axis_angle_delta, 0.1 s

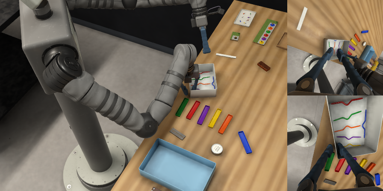R 532 -172 29, 8 1 -100, 96 -28 7, 16. L 654 -59 149, 0 -52 -86, -29 -82 49, 14. Camera 194 -1144 1307, 8 62 -78, 96 -26 -11

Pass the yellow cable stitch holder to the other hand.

right position: 0.0 0.0 -0.3; rotation: -0.18 -0.96 -0.23 0.1
left position: -0.3 -0.9 -0.5; rotation: 0.00 0.00 1.00 0.5
